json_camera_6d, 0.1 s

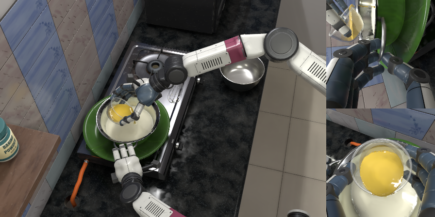R -138 4 1381, -76 53 37, -24 -76 60, 81, tips 0 -49 145, 23 44 146, 0 49 147, -23 44 146. L -127 139 1335, -24 -47 85, 15 85 51, 2, tips 0 10 144, 23 -7 147, 0 -10 147, -23 1 143. Camera 1309, -4 -61 -79
{"right": {"position": [-0.138, 0.004, 1.381], "rotation": [-0.605, -0.372, -0.704, -0.235, -0.761, 0.604], "gripper": 0.081, "thumb": [0.000, -0.049, 0.145], "index": [0.023, 0.044, 0.146], "middle": [0.000, 0.049, 0.147], "ring": [-0.023, 0.044, 0.146]}, "left": {"position": [-0.127, 0.139, 1.335], "rotation": [0.959, -0.251, 0.132, 0.152, 0.848, 0.508], "gripper": 0.002, "thumb": [0.000, 0.010, 0.144], "index": [0.023, -0.007, 0.147], "middle": [0.000, -0.010, 0.147], "ring": [-0.023, 0.001, 0.143]}}

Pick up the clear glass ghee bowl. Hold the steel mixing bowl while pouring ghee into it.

{"right": {"position": [-0.137, 0.003, 1.380], "rotation": [-0.547, -0.412, -0.729, -0.235, -0.760, 0.606], "gripper": 0.066, "thumb": [0.000, -0.032, 0.144], "index": [0.023, 0.033, 0.146], "middle": [0.000, 0.039, 0.147], "ring": [-0.023, 0.033, 0.146]}, "left": {"position": [-0.127, 0.139, 1.335], "rotation": [0.960, -0.248, 0.133, 0.149, 0.849, 0.508], "gripper": 0.000, "thumb": [0.000, -0.002, 0.139], "index": [0.023, 0.003, 0.142], "middle": [0.000, 0.002, 0.142], "ring": [-0.023, 0.001, 0.143]}}
